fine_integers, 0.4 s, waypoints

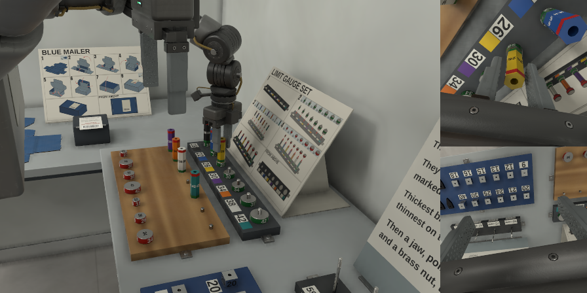R 311 -155 386, 0 0 -100, 0 100 0, 110. L 606 305 67, 0 -1 -100, 91 42 0, 32. Base. Camera 172 -652 540, 37 83 -41, 92 -40 3
31095,-15475,38625,3,31413,0,11000,60598,30478,6706,16949,26421,-81,3177,0,0,0

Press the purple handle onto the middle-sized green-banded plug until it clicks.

31151,-15453,38586,2,31417,-4,11000,60580,30616,8364,16952,26424,-87,3177,-5,1,5
